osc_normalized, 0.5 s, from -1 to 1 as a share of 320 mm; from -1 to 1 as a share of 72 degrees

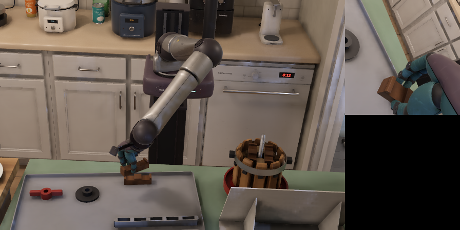R 513 -126 979, -8 12 -99, -81 -59 -1, 23, tips 14 27 124, 24 64 125, 6 65 125, -10 43 56, -22 42 51. Base. Camera 1898 -14 2005, -86 2 -50, -1 100 5

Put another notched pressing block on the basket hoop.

[0.083, 0.426, 0.157, 0.003, 0.003, 0.420, 0.83, 0.000, 0.000, 0.000, 0.000, 0.000, 0.000, 0.000, 0.000, 0.000, 0.000, 0.000, 0.000, 0.000, 0.000, 0.000, 0.000, 0.000, 0.000]
